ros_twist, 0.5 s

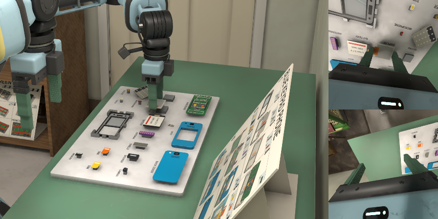R 388 -191 1018, 0 0 -100, 0 100 0, 110. L 487 257 850, 0 0 -100, -1 100 0, 51. Base. Camera 832 -1027 1468, -22 87 -44, 97 25 1

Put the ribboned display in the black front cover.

right_twist: {linear: {x: 0.000, y: 0.000, z: 0.000}, angular: {x: 0.00, y: 0.00, z: 0.00}}
right_gripper: {position: 0.110}
left_twist: {linear: {x: -0.140, y: -0.137, z: -0.005}, angular: {x: 0.00, y: 0.00, z: 0.00}}
left_gripper: {position: 0.048}
cmd_vel: {linear: {x: 0.000, y: 0.000}, angular: {z: 0.000}}
